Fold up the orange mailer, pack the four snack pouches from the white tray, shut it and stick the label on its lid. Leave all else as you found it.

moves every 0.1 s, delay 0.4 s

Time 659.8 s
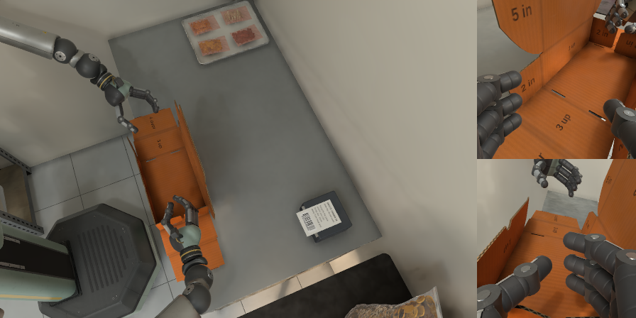C568 R449767324464513592588472539011t500487644i523515646m500515646r477515646e424720211 L423761395571537440436500424076t500554645i523460647m500460647r477458647e305695439

L502509506500513500500t500498500
L503511505500511500500t500496500i500499500m500499500r500499500
L503512504500509500500t500498500i500498500m500498500r500498500
L504515502500506500500
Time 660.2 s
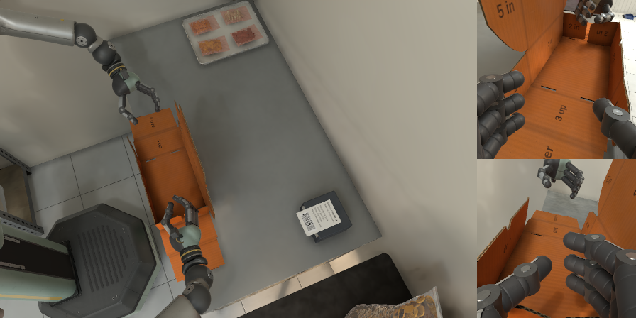C568 R449767324464513592588472539011t500486644i523515646m500515646r477515646e424720211 L423763399553535423418500443064t500544645i523462647m500462647r477462646e316699440

L504517501500504500500
L504519501500503500500
L505519501501503500500
L505519500
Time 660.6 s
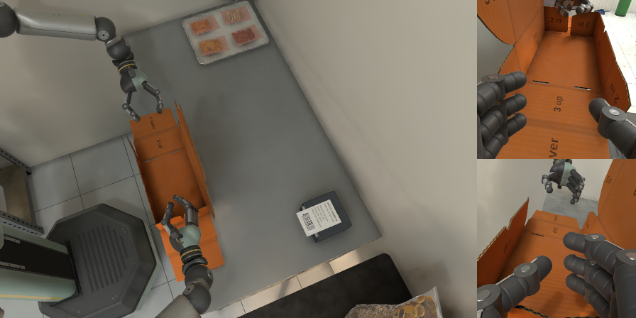C568 R449767324464513592588472539011t500486644i523515646m500515646r477515646e424720211 L424767401540534415409500458059t500540645i523464647m500464647r477463646e331700439

L504518500500502501500
L502512500
hold
hold
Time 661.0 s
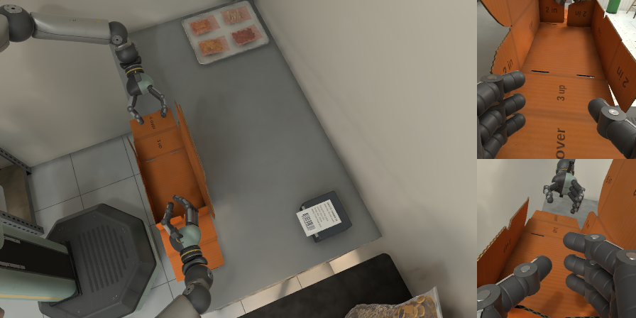C568 R449767324464513592588472539011t500486644i523515646m500515646r477515646e424720211 L425775402535533413407500463060t500540645i523462647m500462647r477462646e342703437

hold
hold
hold
L501501499
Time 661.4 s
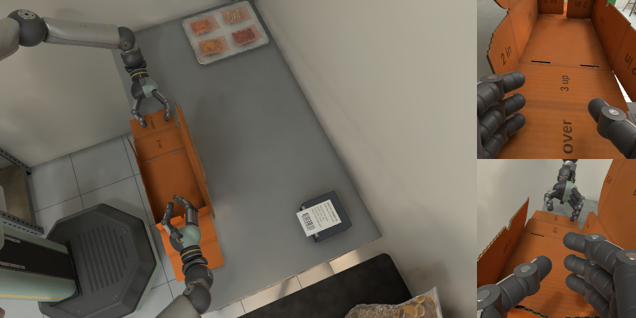C568 R449767324464513592588472539011t500486644i523515646m500515646r477515646e424720211 L427780402533534412407500464060t500540645i523462647m500462647r477462646e349704434

hold
L501501499
hold
hold
L521500504
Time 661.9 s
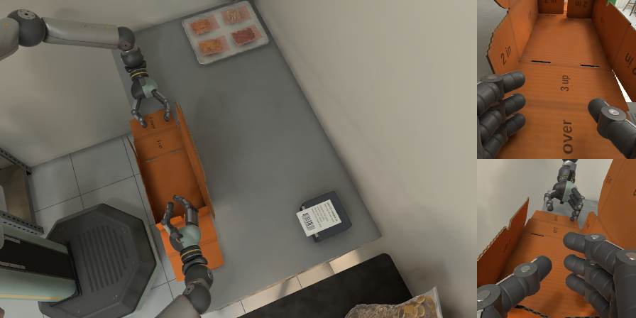C568 R449767324464513592588472539011t500486644i523515646m500515646r477515646e424720211 L427780402533534412407499464060t500540645i523462647m500462647r477462646e349704434

L541500505e549496480
L542499493e540498480
L528500480e519504487
L511500474e497508497
L498500475e483510504
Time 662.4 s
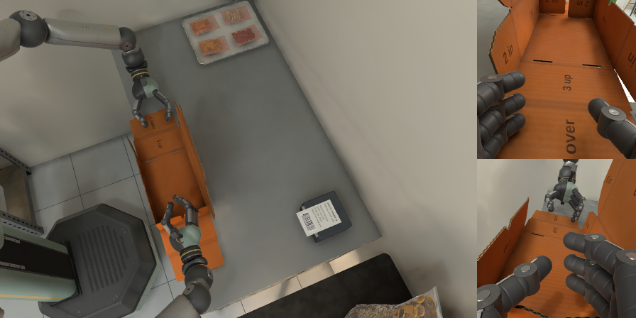C568 R449767324464514592588472539011t500487644i523515646m500515646r477515646e424720211 L430781402534534412407499464060t500540645i523462647m500462647r477462646e353704432

L486500480e471510509
L478500483e465509511
L475499483e463508510
L477500480e467507506
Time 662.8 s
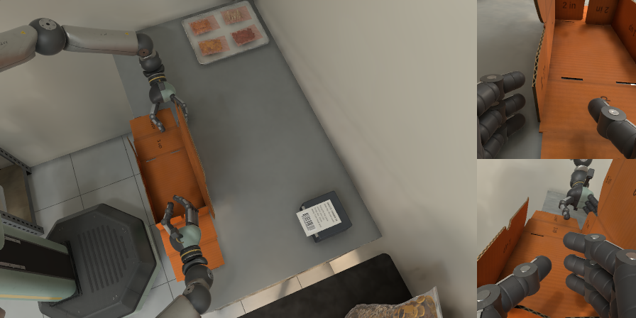C568 R449767324464513592588472539011t500486644i523515646m500515646r477515646e424720211 L442780396533534412406499465060t500540645i523462647m500462647r477462646e363705427

Rt500495501m500501500r500501500 L484500475
L492500472i500503500
Rt500494502m500501501 L497500481i500504500
Rt500493502 Li500504500
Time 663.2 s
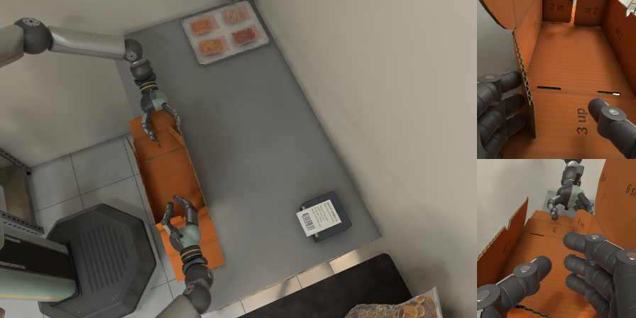C568 R449767324463513592588473539011t500486644i523515646m500515646r477515646e424720211 L435780388534534412407499464060t500540645i523460647m500462647r477462646e349709431

Rt500493502 Li500504500
R500500500500500500500t500493501 L500500500
Rt500493501 Li500502500
hold
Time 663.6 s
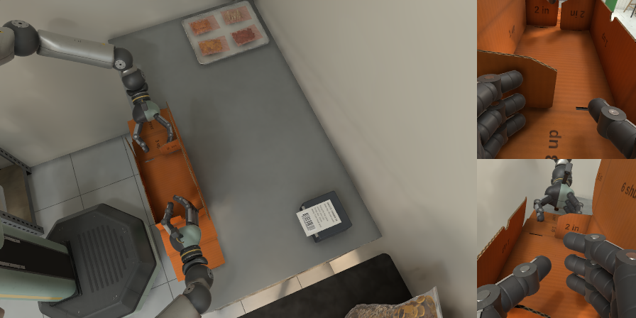C568 R450767324463513592588473539012t500486644i523515646m500516646r477516646e424720211 L430780378534534412407499464060t500540645i523461647m500462647r477462646e341712432

Rt500498500
Rt500499500 Li500499500
Rt500500501
Rt500501500 L500500498i500499500
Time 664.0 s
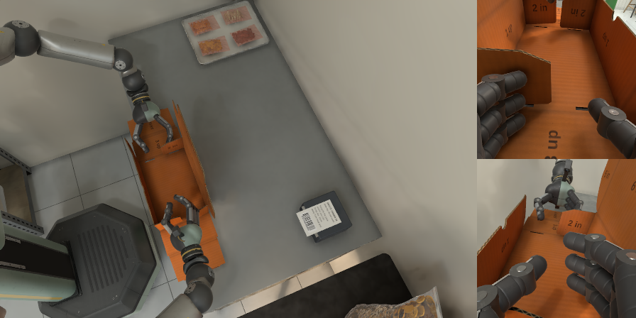C568 R450767324463515592588475540018t500480645i523515646m500516647r477516646e425719211 L430781378534534412407499464060t500540645i523464647m500462647r477462646e340712432

R497506498503501498500 L508500486i500499500
R493513497505501497500r500499501 L519499469501500500500i500499500
R492515496504501498500t500499500 L520499464i500498500
R493515496502501499500t500498500 L515500473
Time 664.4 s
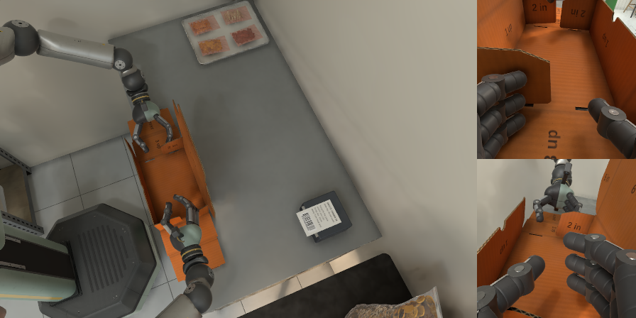C568 R450767324463514592588473539019t500480645i523515646m500516647r477516646e424720211 L430780378534534412407499464060t500540645i523464647m500462647r477462646e340712432

Rt500495501r500499500 L503501497
Rr500499499 L490500523
Rt500492502 L482499539
Rt500491502r500499499 L479499543i500498500
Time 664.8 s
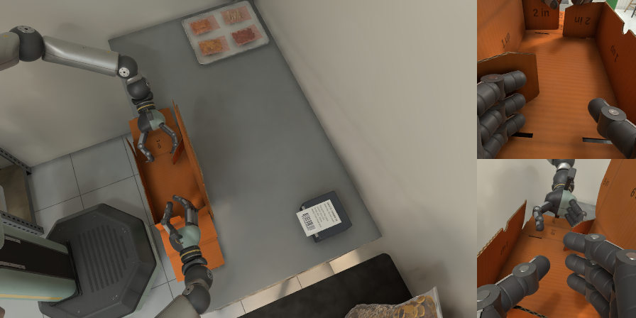C568 R449767324464511593588470538013t500485644i523515646m500516647r477517647e423720211 L436780368533534412407500464060t500540645i523463646m500462647r477462646e344715428

R495514497503501501500t500490502 L478499543i500499500
R495514497502501503500t500489502 L476500545
R495514497501500504500 L471499536i500501500
R494514497501500505500t500488502 L465499523
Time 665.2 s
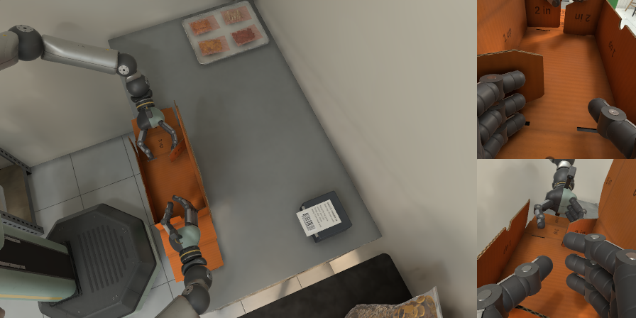C568 R449767324464512593588470538011t500487644i523515646m500516647r477516647e423720210 L433780375534534412407500464060t500540645i523462646m500462647r477462646e343713430

R493513497501501506500t500487502 L460499504e467490510
R494512496501501506500 L458499488e460491508
R495512496500500506500t500489501r500501500 L471500475
R496512497500500507500 L491500467
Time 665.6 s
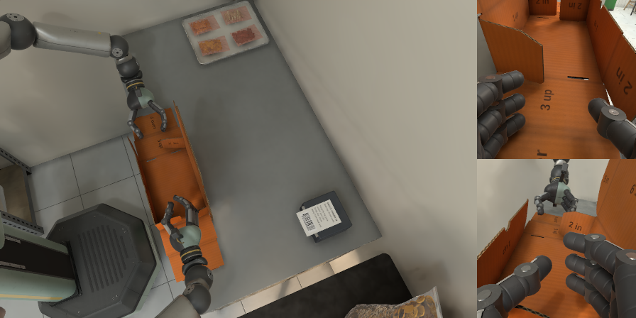C568 R450767324464512592589474538012t500486644i523515646m500516647r477515646e424720211 L423780393534534412407500464060t500540645i523461646m500462647r477462646e338707435

L509500470
R497512497501501505500t500497500r500499500 L519500480
Rt500499500 L526500492
Rt500501500 L530500501
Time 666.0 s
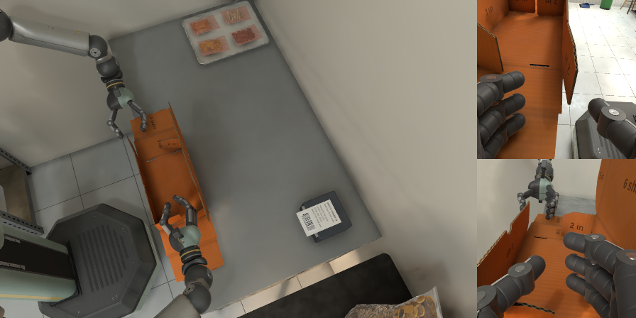C568 R449767324463512592590480539019t500479645i523515646m500516647r477516646e424721212 L407780390534535412407500464060t500540645i523462646m500462647r477462646e322704438

Rt500502500r500498500 L531500504
Rt500503500 L531500502
Rt500503500 L529500495t500499500
Rr500497500 L526500486t500499500i500499500m500498500r500499500
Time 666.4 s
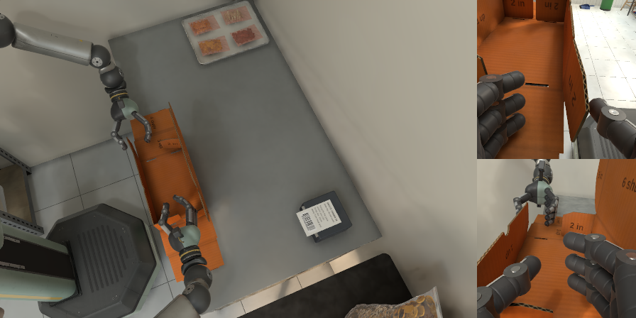C568 R449767324464511592591482538022t500476645i523515646m500516647r477517647e423721211 L413780381534534412407500464060t500540645i523462646m500462647r477462646e326708436

Rt500502500 L521500479t500503500i500495500m500495500r500495500
L515499476t500501500i500498500m500499500r500499500
Rt500501500 L510499474t500505500i500493501m500496500r500496500
Rt500501500r500496500 L507500476t500508500i500488500m500494500r500494500
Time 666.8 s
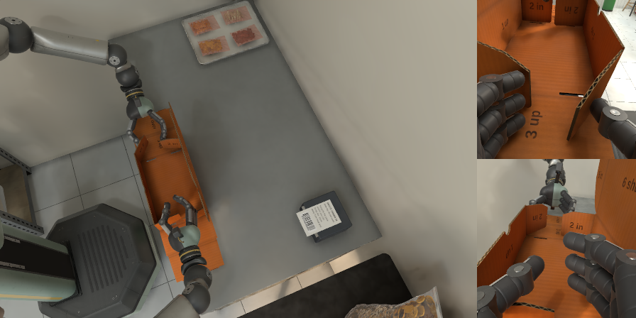C568 R449767324464512593591481538019t500480645i523516646m500516647r477517647e423721211 L426780382533534412407500464061t500541645i523462646m500462647r477462646e338711433

Rr500496499 L504500482t500513500i500485500m500491500r500490500
Rr500495499 L503500487t500517500i500482499m500489500r500489500
L503500489t500517499i500483499m500490500r500490500
L504500489t500514499i500487499r500494500
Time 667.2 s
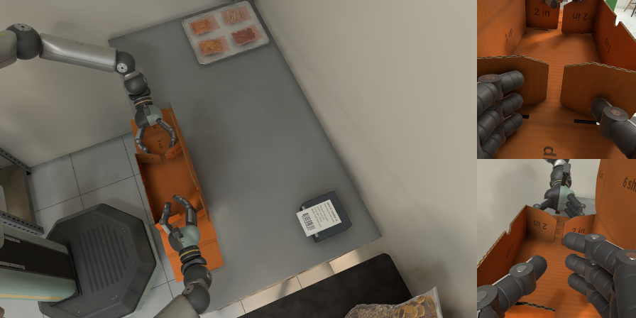C568 R449767324464512593591481538017t500482645i523516646m500516647r477518647e423721211 L433780373533534412407500464065t500542645i523460646m500460647r477460646e342714430

Rr500495499 L504500491t500510498m500497500
L503500493i500497499
L501500494t500504499i500500499e502499500
L501500493t500503499i500502500
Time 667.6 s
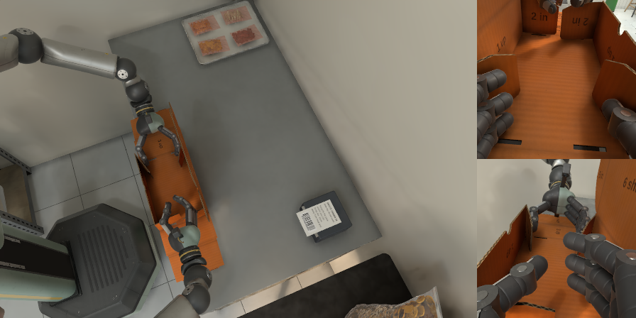C568 R449767324464512593591481538016t500482645i523516646m500516647r477517647e423721211 L435780367533534412407500464090t500556645i523443646m500449647r477449647e343716428

Lt500497501i500501501m500501500r500501500
Rr500496499 Lt500488501i500505501m500503500r500504500
L500500498t500482502i500508502m500507501r500507501
Lt500478501i500511502m500509501r500509501
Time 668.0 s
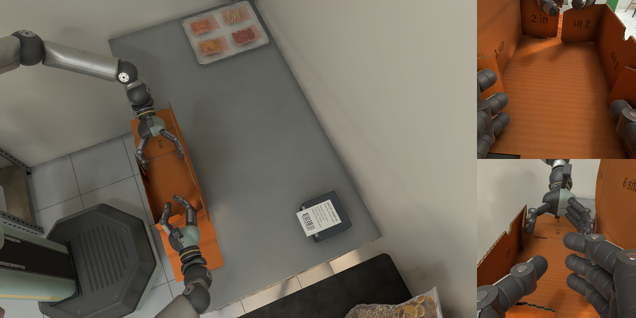C568 R449767324464512593591481538016t500482645i523515646m500516647r477516647e423721211 L436780364534534412407500464098t500561644i523438646m500446647r477446647e344717428

Rr500496499 Lt500485500i500507501m500507500r500506500
Lt500495500i500503500m500502500r500501500
Lt500504500m500497500r500497500
Rt500500499 Lt500509500m500495500r500495500
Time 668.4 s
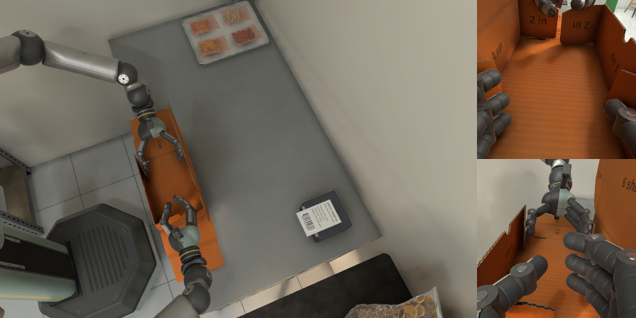C568 R449767324464512593591481538016t500482645i523515646m500516647r477516647e423721211 L436780363533534412407500464087t500553645i523443647m500448647r477449647e344717427

Lt500510500m500495500r500495500
Lt500509499i500498499m500496499
Li500497499m500497499r500497499
Rr500497500 Lt500506499
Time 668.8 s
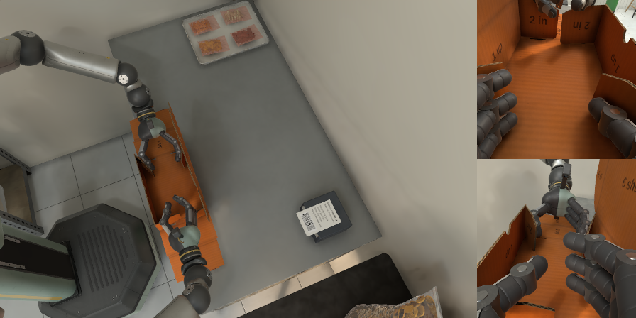C568 R449767324464511593591480538016t500482645i523515646m500516647r477515646e423721211 L436780363534534412407500464070t500541646i523450648m500454647r477453647e344717427

Lm500498500r500498500
Rt500499501 Li500497500
Lt500503500
Rr500497499
